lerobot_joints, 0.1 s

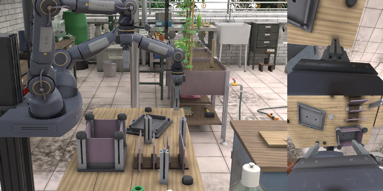R joints -15 13 8 90 -20 85 26, 415 -162 379, 0 0 -100, 0 -100 0, 110. L joints 1 66 -6 42 -15 71 0, 667 247 111, 0 0 -100, 1 100 0, 30. Torso joints 581. Base. Camera 486 -1600 673, 0 96 -29, 100 0 0
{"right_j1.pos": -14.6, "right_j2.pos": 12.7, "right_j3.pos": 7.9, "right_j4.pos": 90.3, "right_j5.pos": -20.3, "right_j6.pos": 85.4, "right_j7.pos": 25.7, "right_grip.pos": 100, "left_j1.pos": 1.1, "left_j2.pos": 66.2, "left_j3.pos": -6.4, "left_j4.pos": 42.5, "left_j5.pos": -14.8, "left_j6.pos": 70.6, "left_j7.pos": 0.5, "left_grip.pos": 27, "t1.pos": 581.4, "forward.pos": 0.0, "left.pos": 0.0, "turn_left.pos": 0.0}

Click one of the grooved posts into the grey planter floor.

{"right_j1.pos": -14.6, "right_j2.pos": 12.7, "right_j3.pos": 7.9, "right_j4.pos": 90.3, "right_j5.pos": -20.3, "right_j6.pos": 85.4, "right_j7.pos": 25.7, "right_grip.pos": 100, "left_j1.pos": -3.5, "left_j2.pos": 62.1, "left_j3.pos": -5.5, "left_j4.pos": 50.2, "left_j5.pos": -16.4, "left_j6.pos": 68.9, "left_j7.pos": -1.7, "left_grip.pos": 1, "t1.pos": 581.3, "forward.pos": 0.1, "left.pos": -0.1, "turn_left.pos": 0.0}
